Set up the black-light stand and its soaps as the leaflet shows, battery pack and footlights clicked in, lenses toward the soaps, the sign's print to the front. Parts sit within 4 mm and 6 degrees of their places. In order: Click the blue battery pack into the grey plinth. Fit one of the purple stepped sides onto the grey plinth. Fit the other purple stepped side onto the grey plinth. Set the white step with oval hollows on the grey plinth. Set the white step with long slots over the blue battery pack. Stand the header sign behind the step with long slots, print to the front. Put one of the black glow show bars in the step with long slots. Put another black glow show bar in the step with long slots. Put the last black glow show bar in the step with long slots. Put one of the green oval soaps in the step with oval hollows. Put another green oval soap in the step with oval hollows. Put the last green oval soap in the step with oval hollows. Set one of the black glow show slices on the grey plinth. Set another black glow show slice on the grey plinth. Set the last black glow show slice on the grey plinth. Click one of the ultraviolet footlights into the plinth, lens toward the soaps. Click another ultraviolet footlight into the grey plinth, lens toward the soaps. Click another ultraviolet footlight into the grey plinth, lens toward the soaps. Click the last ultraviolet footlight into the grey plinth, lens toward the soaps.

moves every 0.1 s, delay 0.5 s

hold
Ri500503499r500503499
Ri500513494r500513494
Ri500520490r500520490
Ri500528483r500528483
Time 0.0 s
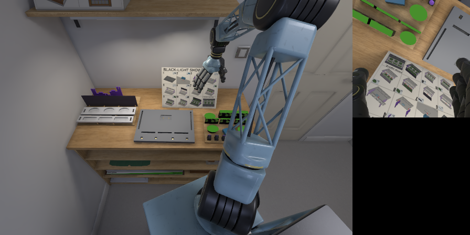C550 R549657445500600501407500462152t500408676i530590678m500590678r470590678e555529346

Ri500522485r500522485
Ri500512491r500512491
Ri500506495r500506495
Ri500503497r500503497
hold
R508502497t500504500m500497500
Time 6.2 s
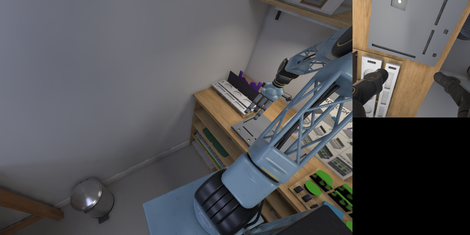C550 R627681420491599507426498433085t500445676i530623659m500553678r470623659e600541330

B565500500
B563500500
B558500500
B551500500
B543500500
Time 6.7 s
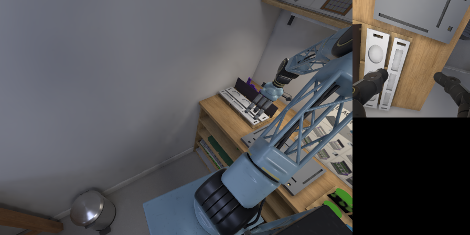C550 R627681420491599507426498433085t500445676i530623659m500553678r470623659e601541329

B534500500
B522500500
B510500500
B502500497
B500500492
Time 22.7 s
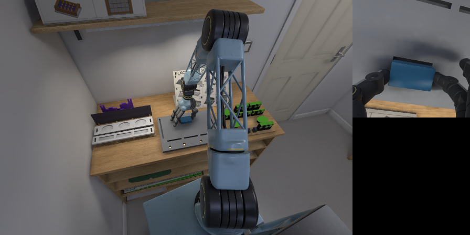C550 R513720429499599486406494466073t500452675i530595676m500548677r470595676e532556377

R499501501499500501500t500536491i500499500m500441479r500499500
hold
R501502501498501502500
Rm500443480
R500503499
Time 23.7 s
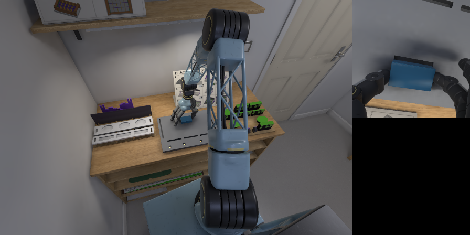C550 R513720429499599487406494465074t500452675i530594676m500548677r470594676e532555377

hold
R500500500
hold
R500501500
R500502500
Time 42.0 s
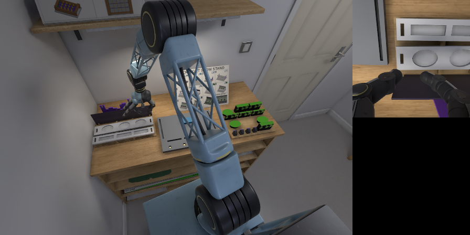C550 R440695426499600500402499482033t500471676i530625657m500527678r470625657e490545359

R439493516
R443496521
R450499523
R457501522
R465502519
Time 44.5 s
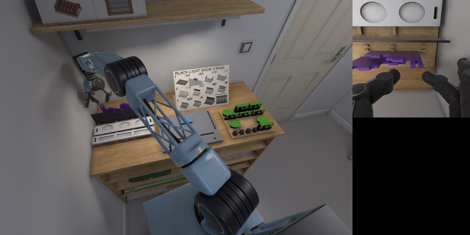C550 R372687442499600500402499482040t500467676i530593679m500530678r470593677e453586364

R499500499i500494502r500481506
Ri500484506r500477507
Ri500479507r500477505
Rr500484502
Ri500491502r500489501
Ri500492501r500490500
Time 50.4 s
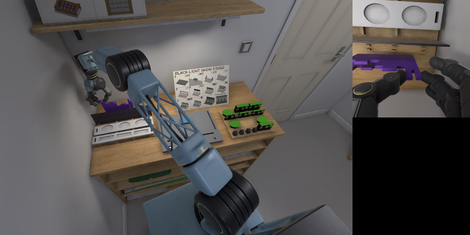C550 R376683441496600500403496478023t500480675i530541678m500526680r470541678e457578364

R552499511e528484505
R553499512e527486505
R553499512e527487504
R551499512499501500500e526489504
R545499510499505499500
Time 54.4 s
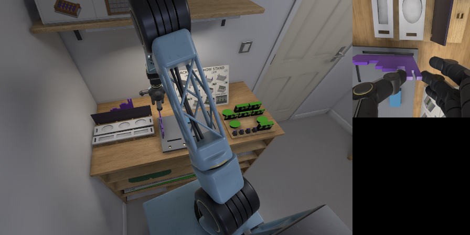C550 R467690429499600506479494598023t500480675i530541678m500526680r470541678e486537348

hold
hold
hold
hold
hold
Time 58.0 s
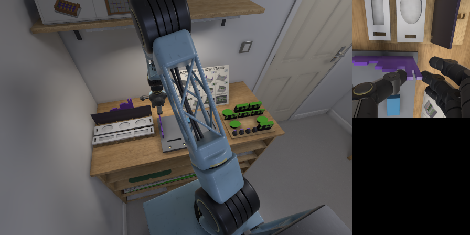C550 R467696428497599512480488597023t500481675i530541678m500527680r470541678e486538349

Rt500505502m500498499
Rt500504501m500499499
hold
Rm500500499
hold
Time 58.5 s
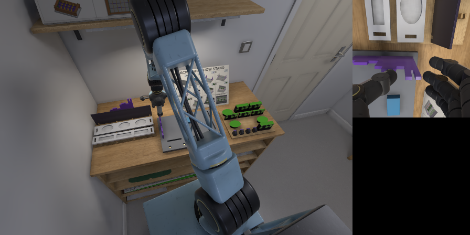C550 R467696428497599512480488597046t500462675i530541678m500532680r470541678e486538349

hold
R500493500
R500484500
R501474499
R501468499
R500466500
R500468500
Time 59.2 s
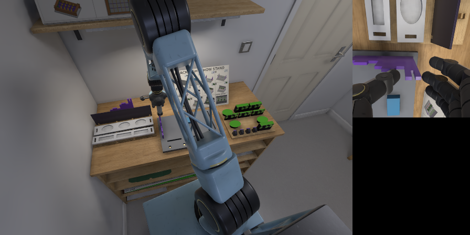C550 R467696428497599512480488597040t500467676i530541678m500530678r470541678e486538349

R500480500
hold
R500501501500500500500
hold
R498500501500501500500t500501500i500534502m500499500r500534502
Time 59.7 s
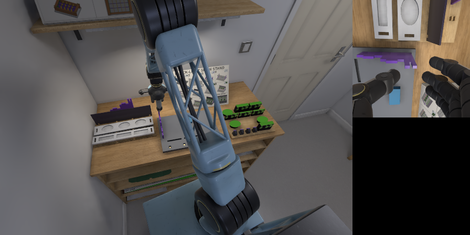C550 R467683428496599512480488597040t500467676i530541678m500530678r470541678e489531342

R488500505500506500500t500503499i500583480m500495499r500583480
R477501511499512501500t500501500i500577477m500499500r500577478
R470504515498520501500i500539483r500541483
R468506516497527501500i500510492r500512491
R466507516497530501500i500505496r500506495
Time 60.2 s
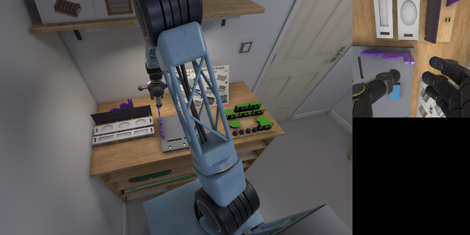C550 R467678428496599512480488597040t500467676i530541678m500530678r470541678e490529339

R466507517498531501500i500511491r500506495
R467507517499531501500i500509492
R467507517499531501500i500504496
R467507516498531501500
R467508517498531501500
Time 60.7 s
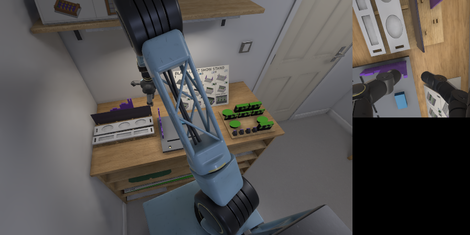C550 R455679434498600510509491599037t500468676i530616665m500529678r470619662e479536342

R467508517499531500500
R467507517499531500500
R466507516499530500500
R468508517500528499500
R472509514500519499500
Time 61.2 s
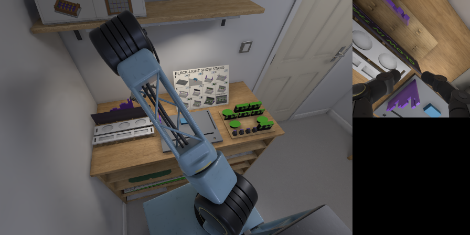C550 R437683443501600505563495577038t500468676i530624657m500529678r470625657e461551346

R479509510500510500500
R490505506
R498501502500501501500
hold
hold
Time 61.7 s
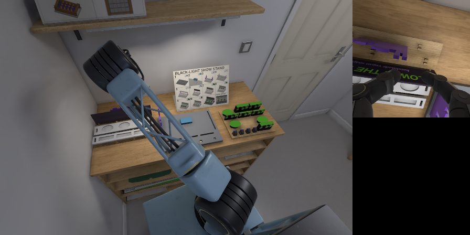C550 R419687452504600501595496531038t500468676i530625657m500529678r470625657e448571350

R500507500501500501500
R499514499
R499516499e495508500
R499514500e496508500
R500509500e499504500
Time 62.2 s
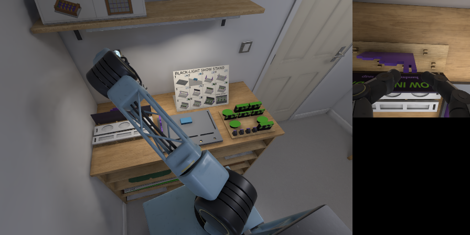C550 R413689455504600501598496522038t500468676i530625657m500529678r470625657e446578353

hold
hold
hold
hold
hold
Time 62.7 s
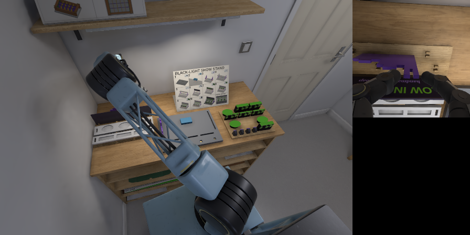C550 R413695455503600501598496521038t500468676i530625657m500529678r470625657e445581354

hold
Re509494506
Re516490510
Re516490510
Re515492509
Re515493510
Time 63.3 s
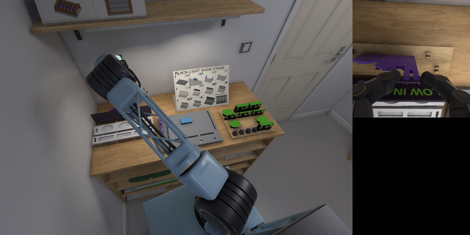C550 R413696455503600502598497522038t500468676i530625657m500529678r470625657e445581354

Re517493510
Re516494510
Re516495510
R499500500500499501500
R500499500
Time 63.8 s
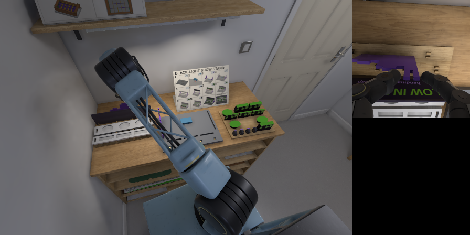C550 R413696455503600502598496522038t500468676i530625657m500529678r470625657e451577358

R500499499500500500500
hold
hold
hold
R501500500t500503500m500496500
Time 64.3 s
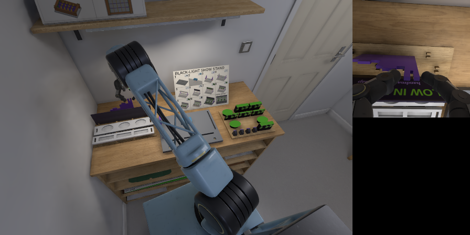C550 R413696455503600502597497522038t500468676i530625657m500529678r470625657e458574363

Rt500507500m500493500
Rt500510500m500490500
Rt500505500m500495500
R500500500t500500499m500499500
Rt500513495i500496503m500478491r500496504
Rt500526489i500493506m500460479r500493506
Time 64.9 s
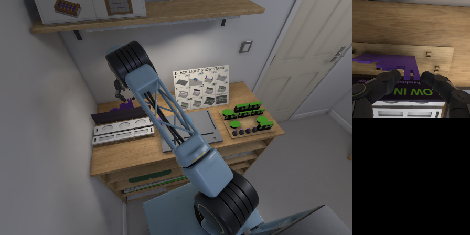C550 R413696455503600502598497522037t500469676i530625657m500529678r470625657e459574363

Rt500534483i500492506m500451469r500493506
Rt500534483i500492506r500492506
Rt500534483i500492506m500451470r500492506
Ri500492505r500492506
Rt500534483i500492505m500450469r500492505
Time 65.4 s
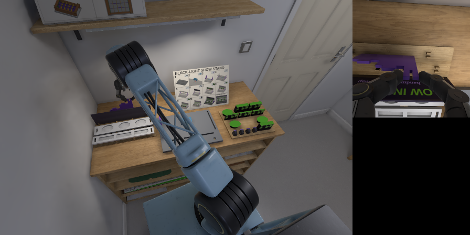C550 R413696455503600502598497522023t500475675i530622659m500521678r470623658e459574363

R500490500i500492505r500492505
R500475500i500492504r500492505e507487497
R509463500i500492504r500492504
R522460500i500493504r500494503
R536466500
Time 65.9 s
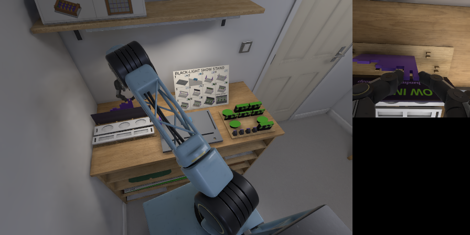C550 R413696455503600502598497522022t500476675i530610668m500521677r470611668e459574363

R546476500i500496503r500495502
R552485500
R553489501
R553490503
R554492504
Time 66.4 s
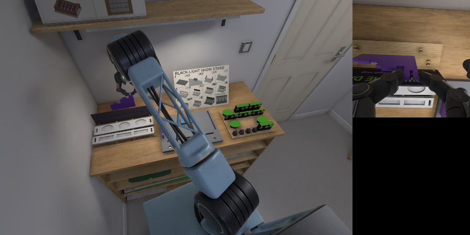C550 R419681455503600502598497522022t500476675i530599674m500521677r470600674e463565360

R554494506
R554497507
R553497508
R553498508
R554498507
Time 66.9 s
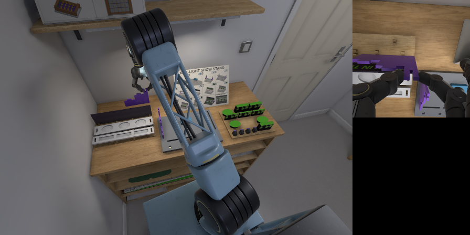C550 R447674456503600502598497522022t500476675i530596676m500521677r470595676e477551358

R554498507
R553498504500498500500
R552499501499494500500
R544499498499489500500
R532500497500485500500
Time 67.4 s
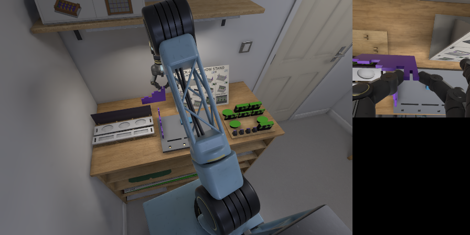C550 R477672459503600502597497522022t500476675i530596676m500521677r470595676e490545359

R524500496500483500500
R523500495500482500500
R523500496500482501500
R524500495500483501500
R523501495500483500500
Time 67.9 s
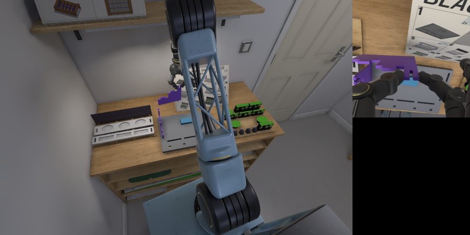C550 R503672460503600502594497534022t500476675i530596676m500521677r470595676e504542361

R523501495500482500500e523496499
R523501494499482500500
R524499495499482500500
R523500495500482501500
R523501494500483501500
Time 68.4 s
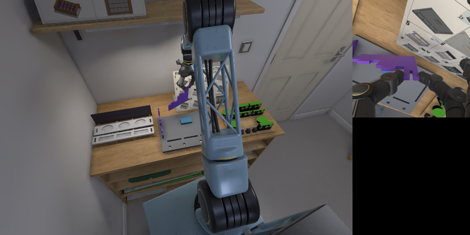C550 R516672458502600503578497563022t500476675i530596676m500521677r470595676e514538360

R524501494500483500500
R523500495500482500500
R522500494500482500500
R524500494500483500500
R523501495500482500500
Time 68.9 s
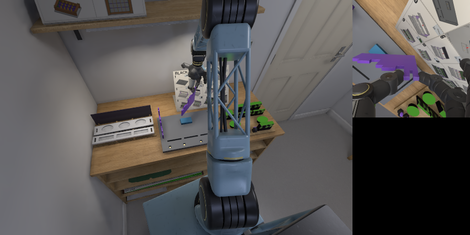C550 R528673455501600503552497586022t500476675i530596676m500521677r470595676e526536359

R523502495500482500500
R522504494500482500500
R522507494500482500500
R521515495500484500500
R521525496500486500500
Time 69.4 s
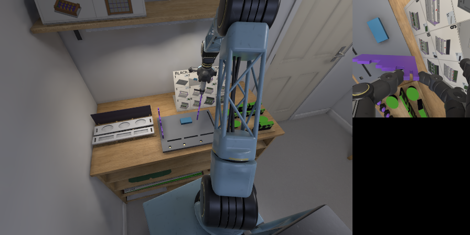C550 R541674451500600503520497598022t500476675i530596676m500521677r470595676e536535357

R516530497500490500500
R508528498
R501519499
hold
R500500499
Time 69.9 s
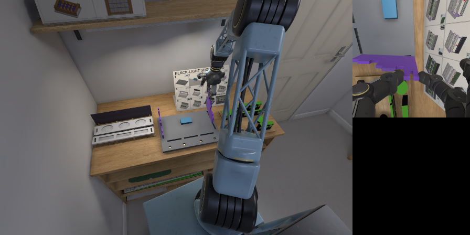C550 R553679449499600504487496599022t500476675i530596676m500521677r470595676e546536357

hold
hold
hold
hold
R499499500
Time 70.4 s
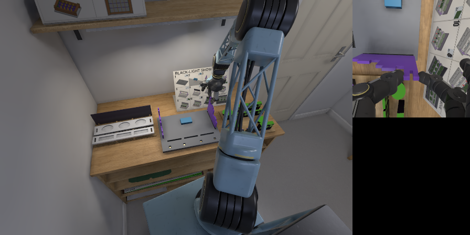C550 R556689448499600504481496598022t500476675i530596676m500521677r470595676e551541362

hold
hold
R500500499
R500502499498499500500
R500505499497498500500
R500507500
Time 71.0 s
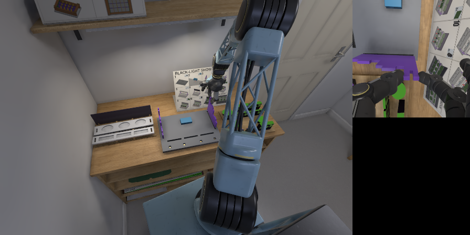C550 R556689448499600504481496598022t500476675i530596676m500521677r470595676e550541362

R500506499501499500500
R500502499
hold
hold
hold
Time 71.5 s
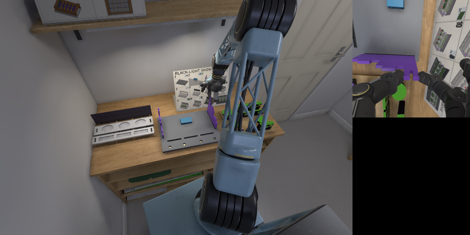C550 R556691447499600501480498598022t500476675i530596676m500521677r470595676e551542363

R500500500499501500500
R500500500498501499500
R500500500499500500500
R500500500501500500500
R501499500
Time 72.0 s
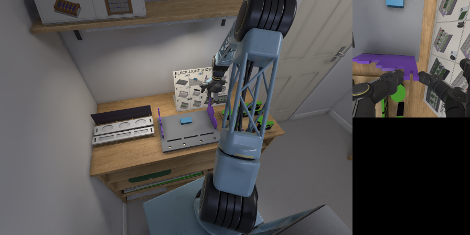C550 R556692447499600503479497598022t500476675i530596676m500521677r470595676e551542363

hold
hold
hold
hold
R500500500
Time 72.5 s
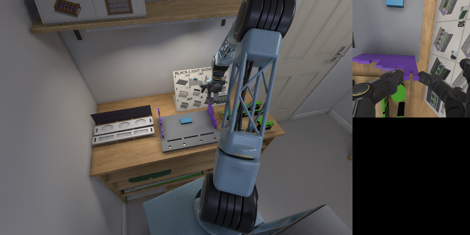C550 R556692448499600502480497598022t500476675i530596676m500521677r470595676e551543364

R501501500
R501503500
R500504500
R500505500
R500505499
R500505499
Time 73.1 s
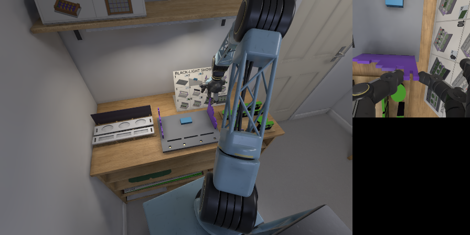C550 R556693448499600502480497598022t500476675i530596676m500521677r470595676e551543363

R500504500
R500504500
R500504500
R500499500
R500499500
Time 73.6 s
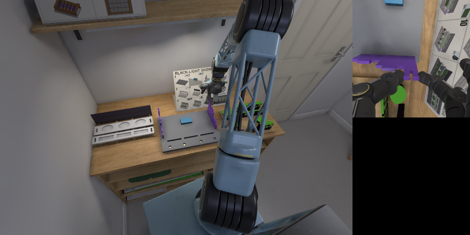C550 R556695448499600502480497598022t500476675i530596676m500521677r470595676e551544365

hold
hold
hold
hold
Rt500526488i500499500m500460479
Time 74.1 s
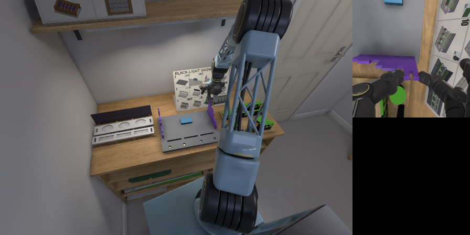C550 R556696448499600503480497598022t500476675i530596676m500521677r470595676e551545365

Rt500509497m500485495
Rt500499500i500501500m500499500
Ri500501500m500501500
hold
Rt500500499
Rt500498500m500502500
Rt500495500i500509495m500506500r500510495
Rt500494501i500516491m500507500r500517491
Ri500517490m500505500r500517490
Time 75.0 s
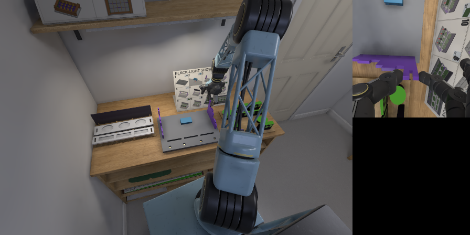C550 R556696448499600502480497598026t500474675i530596676m500523678r470595676e551544365

Rt500499500i500516489m500502500r500516489
Ri500512490r500514490
Ri500510492r500510492
Ri500507494r500506495
R499498499
R498486498501499500500
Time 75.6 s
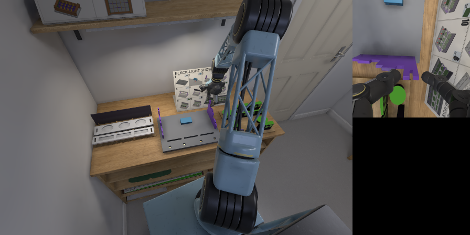C550 R556696448499600502480498598039t500468676i530612667m500530678r470611667e551545365

R494474495
R480470485500499500500
R465474475
R454484467
R450493463
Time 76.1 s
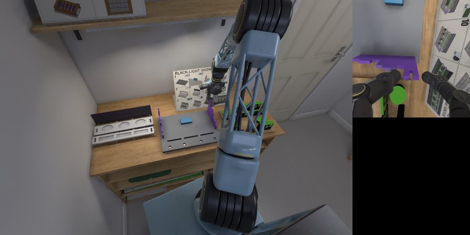C550 R556695447499600502480498598038t500469675i530624657m500530678r470624658e551544365

R449499462
R449500462
R449500461
R449500461
R449501463
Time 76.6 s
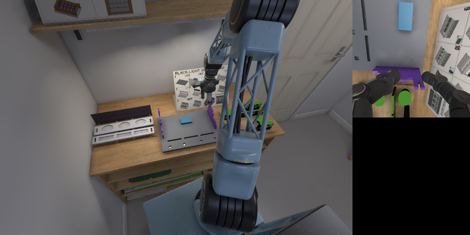C550 R540683436499600503479496598038t500469675i530625657m500530678r470624657e543532354

R448501464
R447504466
R446506468
R445509471
R444512473
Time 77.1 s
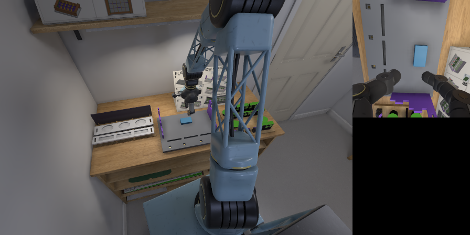C550 R512683415499600503479496598038t500469675i530625657m500530678r470624657e528524344

R443515476500500500500
R443517479e465511504
R442518481e465513505
R443519483
R442520483
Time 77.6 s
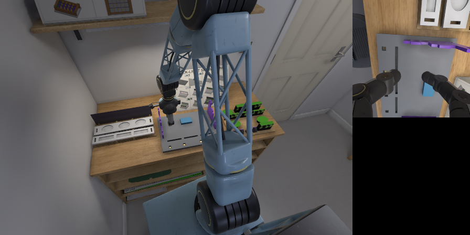C550 R482687398499600503479497598038t500469675i530625657m500530678r470624657e512522337

R442521484
R443521484
R444521484
R447521484
R454522486
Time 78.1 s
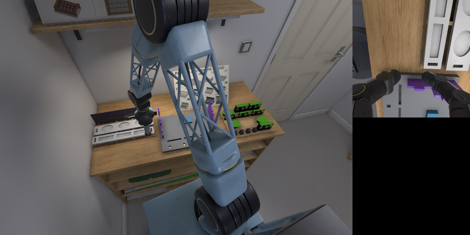C550 R450696388500600503479497598038t500469675i530625657m500530678r470624657e492528339

R470521491
R484519496
R494511499
hold
hold
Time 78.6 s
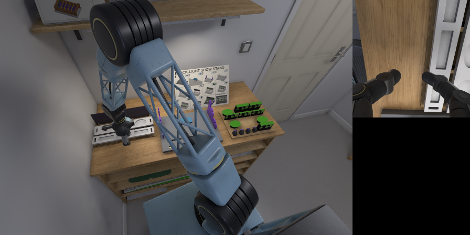C550 R420708379500600503479497598038t500469675i530625657m500530678r470624657e469540339

R501499500500500500500
hold
hold
Rt500505500i500494505m500513500r500493505
Ri500481514m500522502r500482514
